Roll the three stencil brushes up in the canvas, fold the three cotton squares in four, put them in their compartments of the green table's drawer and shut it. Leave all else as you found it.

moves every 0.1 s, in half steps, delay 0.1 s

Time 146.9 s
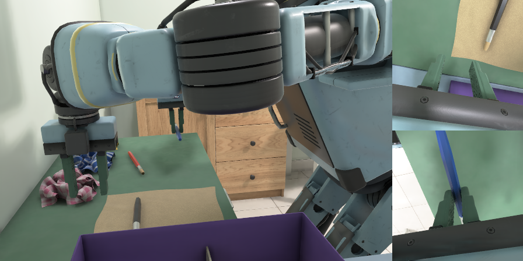C516 R485573504500600500401500486013e503512578 L453565384500600500599500511040e508504329

L505500531 B505514501
L505500531e486494515 B504514500
L505500529 B504513500
L505498525 B504512500
L505500525 B503511501
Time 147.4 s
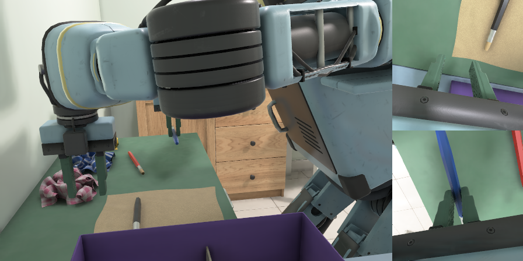C516 R483573496500600500401500486013e501512570 L452565384500600500599500511040e503503325

L502500522 B503510501
L502500516 B503509500
L502500514500502500500 B502507500
L503502512 B501505500
L503500510 B501504500
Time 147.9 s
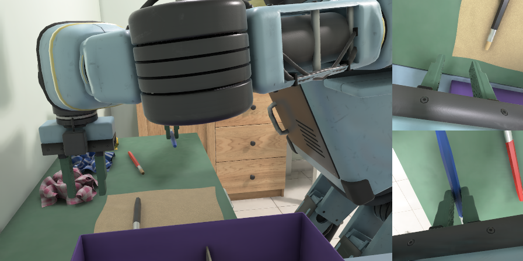C516 R482573490500600500401500486013e500512564 L452565383500600500599500511040e500504322

hold
hold
hold
hold
hold
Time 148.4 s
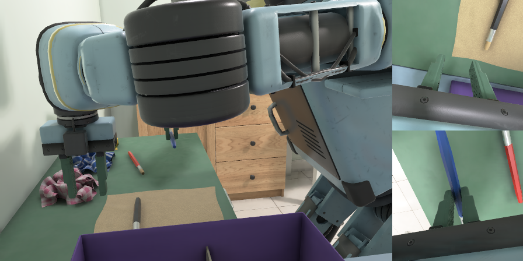C516 R482573489500600500401500486013e500512563 L453565384500600500599500511040e499504322

hold
R496502459 L487500489
R494506421 L476500477
R492508403 L471502471
R492506403 L471502471
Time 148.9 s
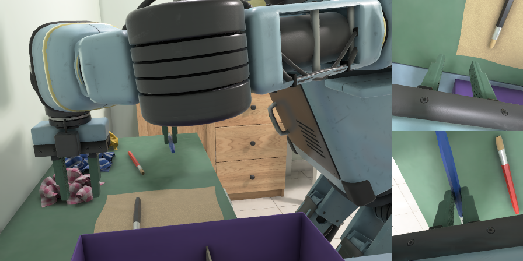C516 R481574478500600500401500486013e493515556 L449565381500600500599500511040e499504322

R494506405 L471500473
R496506405e448514408 L471498473
R494506405 L473500473
R492504405500502502500 L473500475
R494506407 L484500484
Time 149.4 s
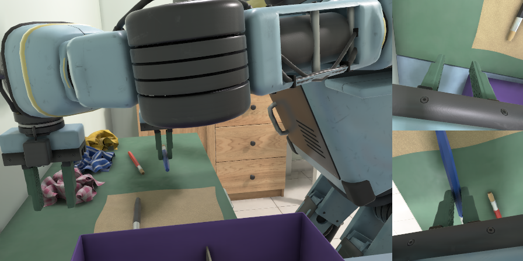C516 R479576452500600500401500486013e477521531 L441565373500600500599500511040e499504322

R494506407
R494506407
R494506405 L500500500
R494506405e492500409
R494508409e497498413
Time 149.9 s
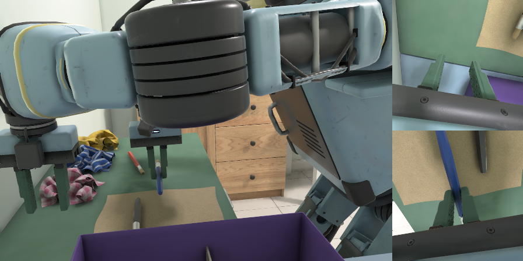C516 R477578427500600501401500487013e472524505 L440565372500600500599500511040e499504322

R494516429
R494524447
R495528457
R496528459
R497528472
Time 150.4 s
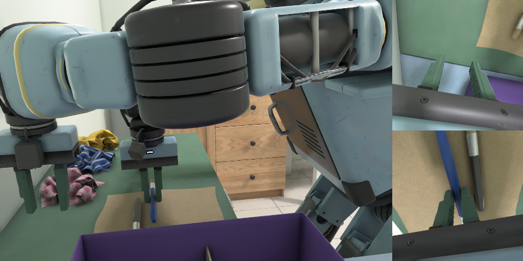C516 R476584409500600500401500487013e473526485 L440565372500600500599500511040e499504322

R500528484
R500524496
R500516500
R498508500
hold
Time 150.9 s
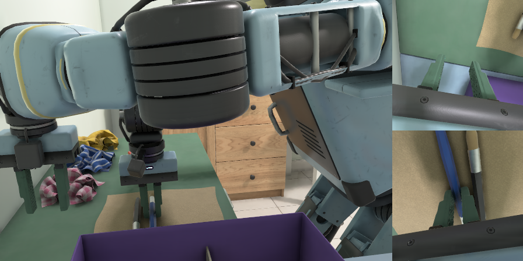C516 R475589407500600500401500487013e475529483 L440565372500600500599500511040e499504322

hold
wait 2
R500502500500500500510
R500502500500500500509
hold
hold
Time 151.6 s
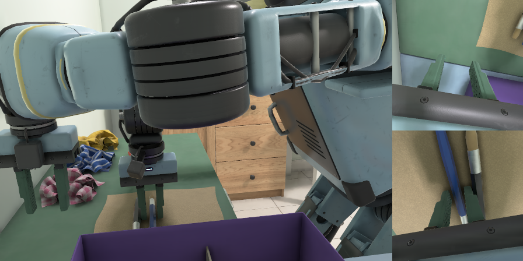C516 R475590407500600500401500487022e475529483 L440565372500600500599500511040e499504322

hold
hold
R500470502
R499444508500500500503
R491448531500498500500
R484468555500496498503e484478555
